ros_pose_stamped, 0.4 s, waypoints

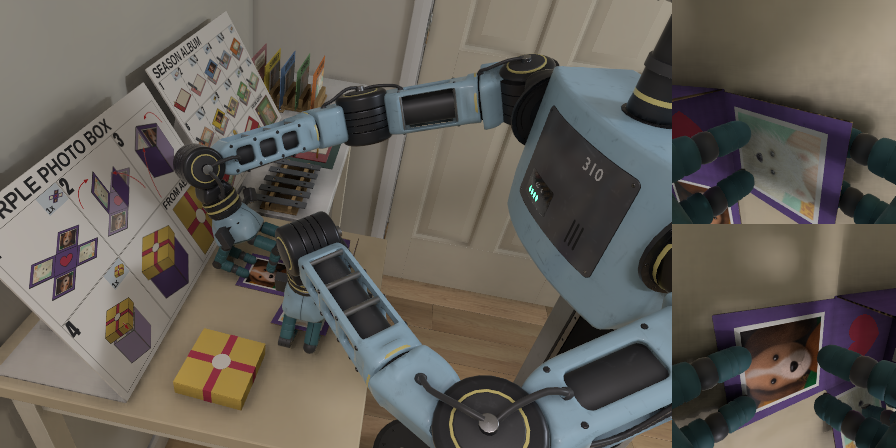R 498 -169 10, -47 17 -87, -81 30 50, 37, tips 19 -26 111, 19 27 112, -19 28 112, -19 -26 111. L 431 -46 9, -9 -25 -96, 34 90 -26, 38, tips 19 27 112, 19 -27 112, -19 -27 112, -19 27 112. Base. Camera 526 477 623, -17 -77 -61, -98 14 10
right_pose: {position: {x: 0.4977, y: -0.1691, z: 0.0098}, orientation: {x: 0.550, y: -0.794, z: -0.213, w: 0.148}}
right_gripper: {position: 0.0375}
right_thumb: {thumb_x: 0.0186, thumb_y: -0.0264, thumb_z: 0.1109}
right_index: {index_x: 0.0186, index_y: 0.0273, index_z: 0.1116}
right_middle: {middle_x: -0.0186, middle_y: 0.0276, middle_z: 0.1119}
right_ring: {ring_x: -0.0186, ring_y: -0.0263, ring_z: 0.1108}
left_pose: {position: {x: 0.4308, y: -0.0462, z: 0.0090}, orientation: {x: -0.180, y: -0.975, z: 0.131, w: 0.023}}
left_gripper: {position: 0.0383}
left_thumb: {thumb_x: 0.0186, thumb_y: 0.0274, thumb_z: 0.1117}
left_index: {index_x: 0.0186, index_y: -0.0271, index_z: 0.1118}
left_middle: {middle_x: -0.0186, middle_y: -0.0273, middle_z: 0.1120}
left_ring: {ring_x: -0.0186, ring_y: 0.0271, ring_z: 0.1119}
base: {forward: 0.0000, left: 0.0000, turn_left: 0.000}

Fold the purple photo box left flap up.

right_pose: {position: {x: 0.4974, y: -0.1687, z: 0.0061}, orientation: {x: 0.551, y: -0.793, z: -0.212, w: 0.149}}
right_gripper: {position: 0.0389}
right_thumb: {thumb_x: 0.0186, thumb_y: -0.0279, thumb_z: 0.1120}
right_index: {index_x: 0.0186, index_y: 0.0280, index_z: 0.1120}
right_middle: {middle_x: -0.0186, middle_y: 0.0274, middle_z: 0.1123}
right_ring: {ring_x: -0.0186, ring_y: -0.0288, ring_z: 0.1125}
left_pose: {position: {x: 0.4247, y: -0.0863, z: 0.0650}, orientation: {x: -0.170, y: -0.947, z: 0.267, w: 0.048}}
left_gripper: {position: 0.0382}
left_thumb: {thumb_x: 0.0186, thumb_y: 0.0271, thumb_z: 0.1121}
left_index: {index_x: 0.0186, index_y: -0.0274, index_z: 0.1119}
left_middle: {middle_x: -0.0186, middle_y: -0.0276, middle_z: 0.1121}
left_ring: {ring_x: -0.0186, ring_y: 0.0279, ring_z: 0.1121}
base: {forward: 0.0000, left: 0.0002, turn_left: 0.000}
